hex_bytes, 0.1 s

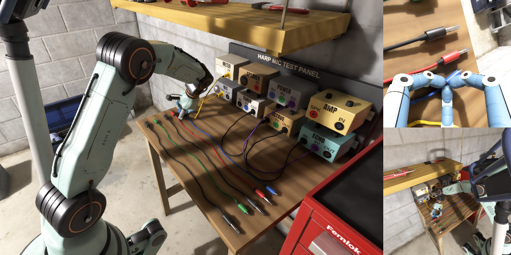R -75 530 824, -36 86 36, 32 -25 91, 7, tips 0 -12 132, 11 6 130, -9 5 132. Base. Camera 535, -3 60 80, 100 6 0

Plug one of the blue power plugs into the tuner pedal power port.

8108087E3800800800FFF8008008008008008008127FE807800800800
